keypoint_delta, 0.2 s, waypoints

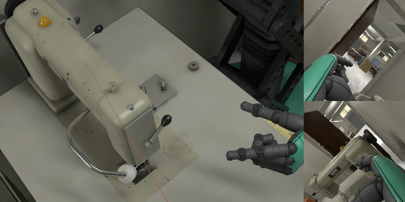R -139 668 858, 24 6 -97, -97 -3 -24, 96, tips 15 -12 123, 21 106 124, 4 106 125, -13 107 122, -28 104 102. L 74 585 335, -95 3 31, 31 26 91, 70, tips 15 11 123, 15 -104 124, 6 -44 75, -10 -39 67, -21 -38 60. Camera 1645, -10 82 56, 99 12 0

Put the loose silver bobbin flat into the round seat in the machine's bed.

R500500500 L488506574496536467512560517t500480501i500521501m500501500r500499499l500499500
